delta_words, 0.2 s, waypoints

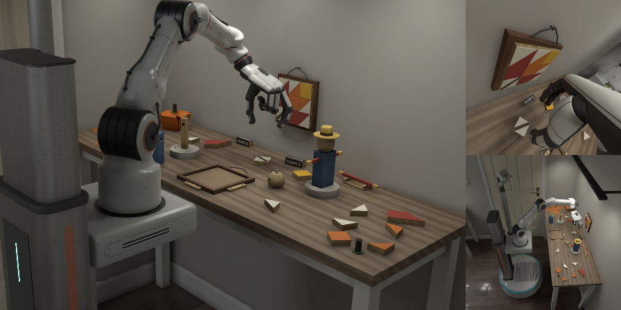R 128 543 2000, 0 100 -1, 96 0 -29, 76, tips 21 18 177, 34 115 178, 9 115 178, -14 57 94, -30 55 85. Base. Camera 1499, 1 32 95, 100 -3 0

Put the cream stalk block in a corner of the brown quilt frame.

R down 25 away 1 tipaway 0 close 1t499500500i500501500m500500500r500500500l500500500
